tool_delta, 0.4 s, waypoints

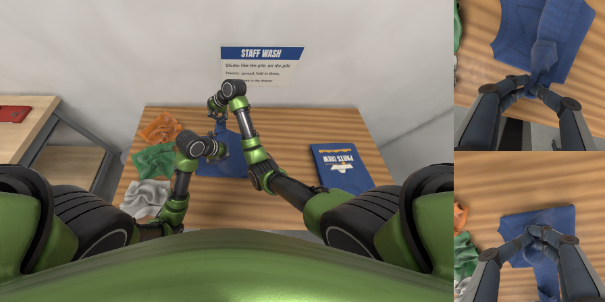R -42 627 504, 0 99 13, 100 1 -8, 0, tips 0 -5 141, 12 7 144, -12 7 144. L -40 626 276, 0 99 14, 98 -3 21, 0, tips 0 6 141, 12 -7 144, -12 -7 144. Base. Head 0 63. Camera 1663, 0 89 45, 100 0 0

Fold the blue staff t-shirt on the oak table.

R498489522500498500500t500515492i500486494m500487495 L497486522501498500500t500486493i500513494m500513494 B500500500
